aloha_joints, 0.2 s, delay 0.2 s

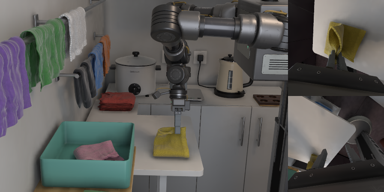R joints 90 39 -107 134 -59 -12 50, 369 -160 131, 0 31 -95, -77 -61 -19, 60. L joints 97 5 -126 118 -72 -3 20, 392 174 84, -1 31 -95, -1 -95 -31, 8. Torso joints 840. Base. Camera 497 1540 645, 2 -95 -30, -100 -2 1
[1.687, 0.083, -2.200, 2.058, -1.260, -0.059, 0.341, 0.07, 1.572, 0.683, -1.871, 2.345, -1.031, -0.214, 0.879, 0.54, 0.840, 0.000, 0.000, 0.000]

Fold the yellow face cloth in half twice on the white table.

[1.617, -0.210, -2.337, 1.800, -1.315, 0.102, 0.374, 0.07, 1.574, 0.684, -1.870, 2.345, -1.031, -0.210, 0.879, 0.54, 0.838, 0.000, 0.000, 0.000]
